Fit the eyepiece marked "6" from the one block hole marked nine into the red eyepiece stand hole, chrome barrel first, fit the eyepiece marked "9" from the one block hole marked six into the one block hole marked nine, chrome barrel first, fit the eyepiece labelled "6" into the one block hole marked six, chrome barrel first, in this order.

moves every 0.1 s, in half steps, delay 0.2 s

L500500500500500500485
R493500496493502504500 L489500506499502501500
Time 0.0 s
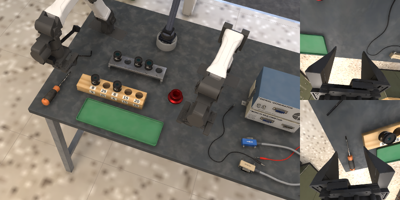C557 R433771469502600503590500456075 L566772404500600502590501456075

R483498491484504510500 L472498514497504503500
R477496489474506514500 L448498527496508507500
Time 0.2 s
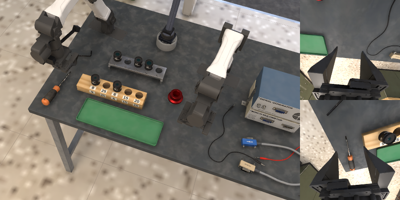C557 R433771468502600503590500456075 L566772404500600502590501456060

R473496487469508517500 L421496539494514508500
R476496487467508518500 L402494549491518511500
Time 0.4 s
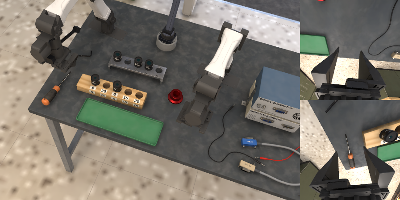C557 R431772467498600497589500455075 L563772405499600501589501455060

R479496487467508518500 L392492553489522514500
R479494487467508518500 L389490556487526516500
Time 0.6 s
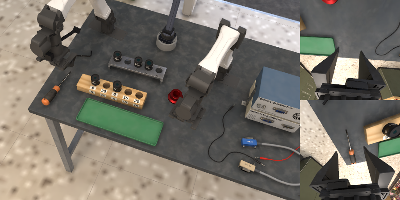C557 R429771466494599489588500453075 L557772408497600500587503452060

R477494489467508518500 L389490556487528518500
R477496489467508518500 L392494556487530518500
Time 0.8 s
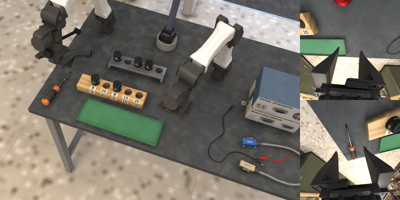C557 R427771465488597479587500451075 L547772412493600496584504445060

R477496489469508517500 L394496555487530518500
R477496489472508517500 L394498555486532517500
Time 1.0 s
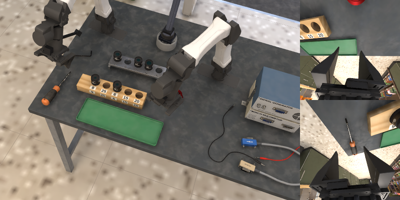C557 R425771463481592467586500449075 L534771418485599493576507436060

R477494489476508515500 L398496553486532517500
R482496493482506510500 L397496549486532517500
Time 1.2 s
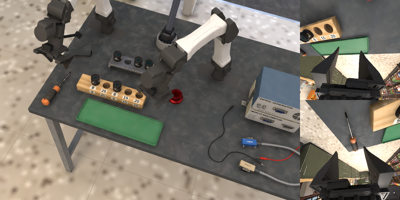C557 R423770462475588459585499447075 L525771423479597490569508428060

R486498494489504506500 L398500545486530517500
R490498499494502503500 L397502546486530517500
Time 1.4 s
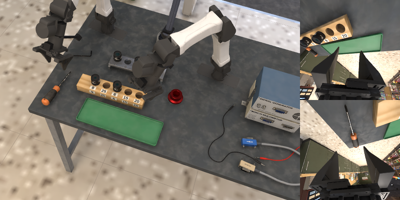C557 R421770461470583453584499445075 L515770428472595488560508421060

L394500549486532517500
L390498551486532517500
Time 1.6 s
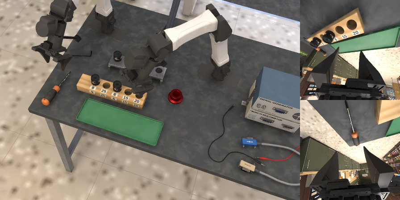C557 R420770461469581451583498445075 L508770431467594487554508416060

L387496550486530517500
L388496555487528516500
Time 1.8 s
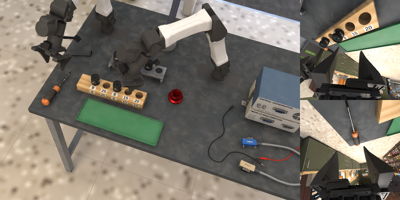C557 R420770460469581450583498445075 L498770436461591487545507411060

L391498560487526513500
L401502559489524511500
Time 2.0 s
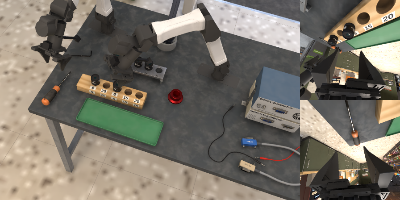C557 R420770460469581450583498445075 L485769442453587488533504406060

L414502549491518508500
L436504535494512506500
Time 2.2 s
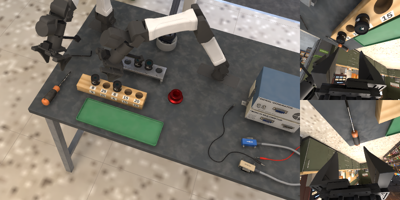C557 R420770460469581450583498445075 L475769447449585488525502403060

L456500524497508506500
L474498514
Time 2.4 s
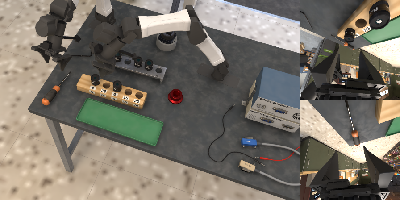C557 R420770460469581450583498445075 L468769452446584489520500402060

L484500507
L490506504
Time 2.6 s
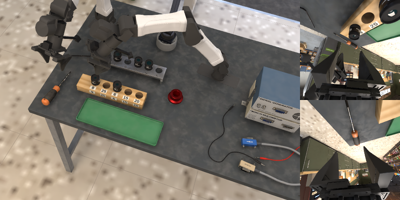C557 R420770460469581450583498445075 L465769454445583490518500402060

hold
L499508504499500499500
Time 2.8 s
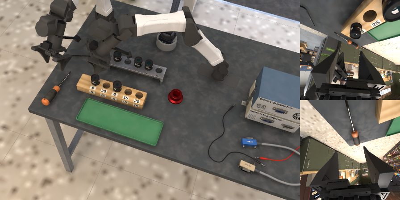C557 R420770460469581450583498445075 L464768454444582490518500402060

hold
hold
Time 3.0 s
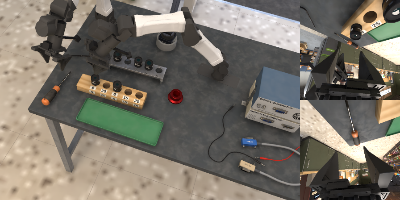C557 R420770460469581450583498445075 L463768454444582490517500402060

hold
L499522496500500497500
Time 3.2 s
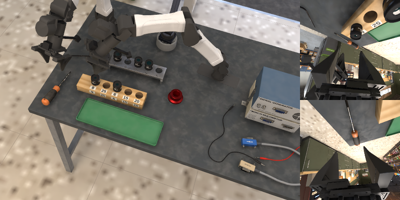C557 R420770460469581450583498445075 L463768454443582490518500402060

L499538490501500496500
L497558489501502493500
L499572484501502490500
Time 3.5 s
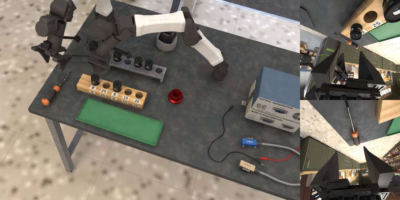C557 R420770460469581450583498445075 L463769453444582490518500402060

L499578484500500489500
L499574490500500492500
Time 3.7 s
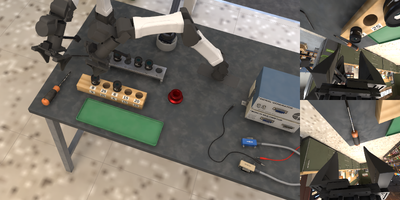C557 R420770460469581450583498445075 L463772453444583490517500401060

L497556494
L499538496
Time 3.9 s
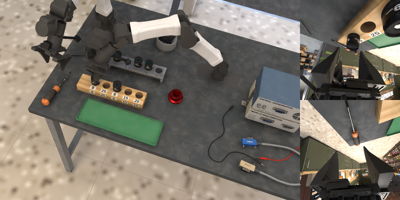C557 R420770460469581450583498445075 L463778452447584491517499401060

L499520496
hold
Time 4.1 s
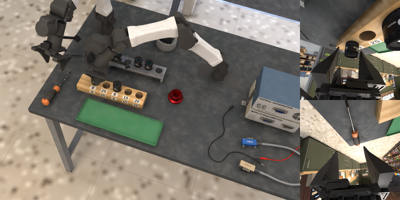C557 R420770460469581450583498445075 L463785452449586491516499401060

hold
L503514497500500497460
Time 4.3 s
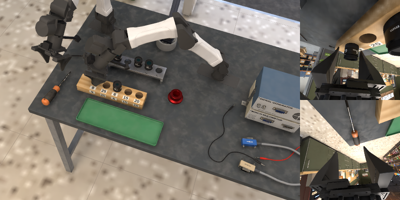C557 R420770460469581450583498445075 L462786452448585491517499401060

L503512497500500497460
L503512494500500497460
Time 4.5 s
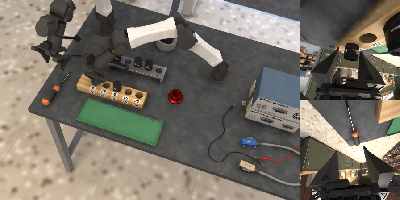C557 R420770460469581450583498445075 L462786452448585491517499401060

L503512497501500499490
L503512500501500499490
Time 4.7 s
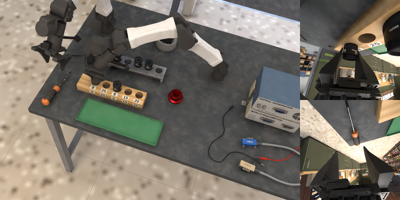C557 R420770460469581450583498445075 L462787451449585490517498401037

L501512501501500499490
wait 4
L501484499501500501500
L501458499501500504500
L506438500500500506500
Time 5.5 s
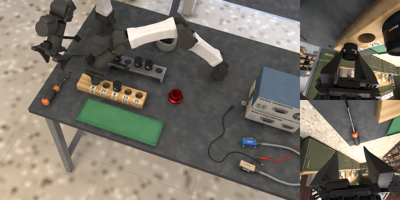C557 R420770460469581450583498445075 L462786451448585490517499401037

R503498500499500501485 L513422501
R521502499499496501500 L530402502500496503500
